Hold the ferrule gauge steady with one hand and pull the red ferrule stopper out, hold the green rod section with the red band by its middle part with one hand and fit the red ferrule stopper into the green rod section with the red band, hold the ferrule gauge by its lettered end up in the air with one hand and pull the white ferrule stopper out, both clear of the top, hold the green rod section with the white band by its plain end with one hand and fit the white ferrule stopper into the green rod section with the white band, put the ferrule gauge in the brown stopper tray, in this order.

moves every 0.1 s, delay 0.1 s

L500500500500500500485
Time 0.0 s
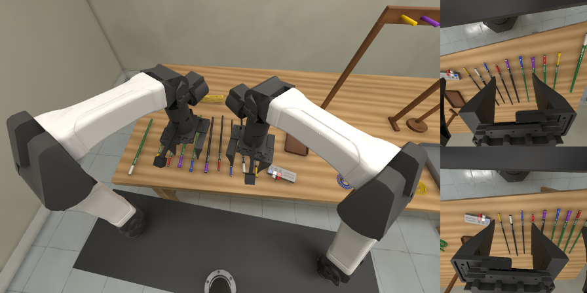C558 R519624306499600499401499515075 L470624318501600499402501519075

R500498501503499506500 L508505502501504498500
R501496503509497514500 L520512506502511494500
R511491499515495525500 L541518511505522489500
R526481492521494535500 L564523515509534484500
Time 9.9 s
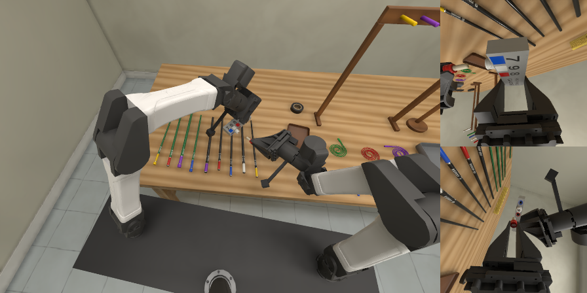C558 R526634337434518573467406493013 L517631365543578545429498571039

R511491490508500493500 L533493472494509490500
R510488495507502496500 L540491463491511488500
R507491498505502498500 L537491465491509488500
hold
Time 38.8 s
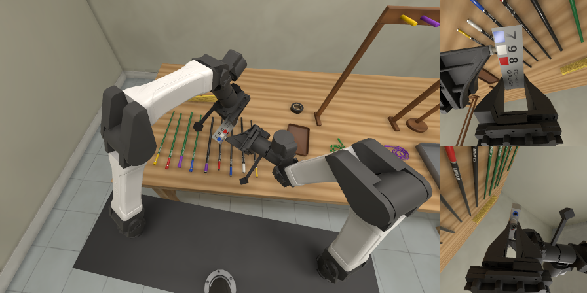C558 R504635341426510567455419463014 L505630358531592523427508567039

R514502483512496487500 L489495516506499504500
R514487489515498492500 L517494493499502495500
R512478495514499497500 L535493478493503488500
R509475499512501500500 L544492469490503484500
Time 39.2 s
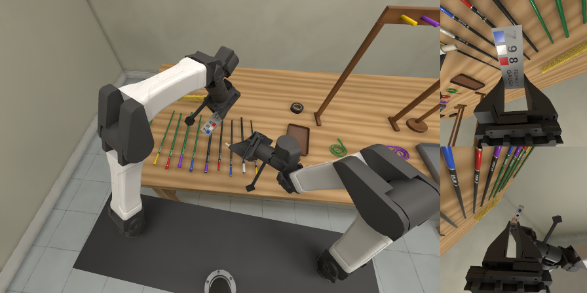C558 R507638336425515565447428456014 L496630365520593531425494565039

R505478502 L541492471490503485500
R503483501508500501500
hold
hold
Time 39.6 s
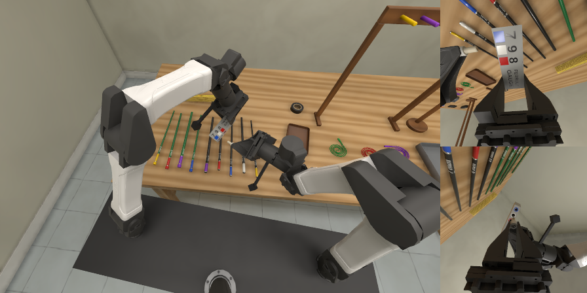C558 R509635336426511566446431452014 L506630357531592522427508568039

R508491493505496501500 L502497493502508499500
R517493487505492501500 L496503487504517504500
R537497484505490501500 L488516473504528510500
R555501484505490500500 L482528457503537515500
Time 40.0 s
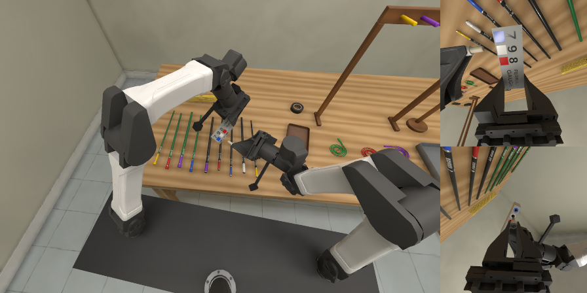C558 R511635335425511565447431451014 L506631356532593521430508571039

R567506489504493500500 L480535444502543518500
R568509493502496500500 L480537439501545518500
R552507495502498500500 L484537439501545516500
R533506496501499500500 L486538442501543515500
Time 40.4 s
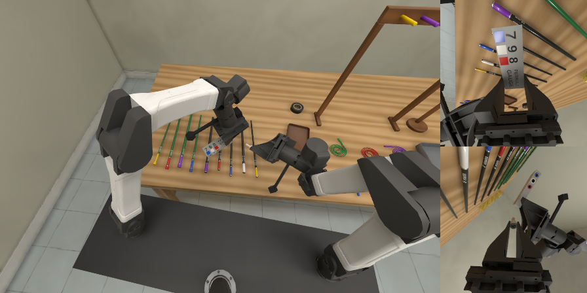C558 R529638335425512565447430452014 L500643341521598508454503589039

R516505496500499499500 L488543447500538513500
R505504495 L490547455499531511500
L494546469500522508500
L498542482501514505500
